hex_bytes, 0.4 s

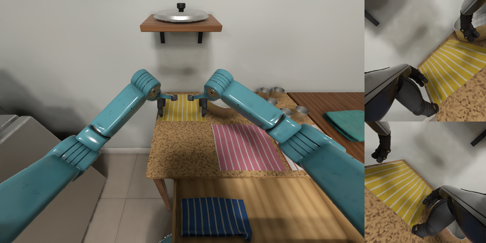R 97 403 458, 0 100 1, 0 -1 100, 58, tips 15 10 125, 21 84 126, 4 83 126. L -96 403 458, 0 100 1, 1 1 -100, 58, tips 15 -10 124, 21 -83 126, 4 -83 125. Base. Head 0 47. Camera 1256, 0 73 68, 100 0 0

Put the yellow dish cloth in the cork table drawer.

812A988EE80080080064D8008008008008008008008008007F65678EE800800800646800800800800800800800800800800800800800800
